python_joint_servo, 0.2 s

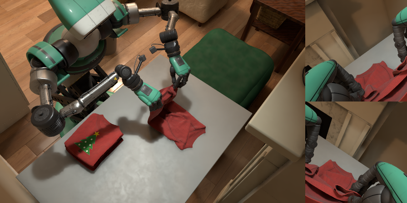R joints 112 42 -78 118 61 -79 76, 551 -28 960, 12 20 -97, 99 7 14, 0, tips 16 39 124, 22 53 126, 4 53 124, -13 46 122, -27 49 109. L joints 104 56 -68 118 70 -70 53, 562 104 963, 10 -22 -97, -96 23 -15, 0, tips 14 -45 123, 22 -50 125, 2 -52 126, -12 -47 122, -27 -49 109. Torso joints 126. Base. Camera 901 -596 1952, -31 47 -83, 79 61 5
right.servo_j([1.959, 0.732, -1.354, 2.052, 1.067, -1.373, 1.323])
right.gripper.move(0.000)
right.move_thumb(0.016, 0.039, 0.124)
right.move_index(0.022, 0.053, 0.126)
right.move_middle(0.004, 0.053, 0.124)
right.move_ring(-0.013, 0.046, 0.122)
right.move_little(-0.027, 0.049, 0.109)
left.servo_j([1.815, 0.976, -1.191, 2.058, 1.217, -1.228, 0.928])
left.gripper.move(0.000)
left.move_thumb(0.014, -0.045, 0.123)
left.move_index(0.022, -0.050, 0.125)
left.move_middle(0.002, -0.052, 0.126)
left.move_ring(-0.012, -0.047, 0.122)
left.move_little(-0.027, -0.049, 0.109)
torso.move(0.126)
base.move(0.000, 0.000, 0.000)

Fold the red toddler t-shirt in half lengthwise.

right.servo_j([1.966, 0.717, -1.349, 2.012, 1.069, -1.368, 1.294])
right.move_thumb(0.019, 0.075, 0.105)
right.move_index(0.019, 0.030, 0.115)
right.move_middle(0.005, 0.045, 0.120)
right.move_little(-0.027, 0.050, 0.109)
left.servo_j([1.826, 0.949, -1.188, 2.013, 1.213, -1.233, 0.913])
left.move_thumb(0.019, -0.076, 0.105)
left.move_index(0.019, -0.029, 0.114)
left.move_middle(0.005, -0.040, 0.120)
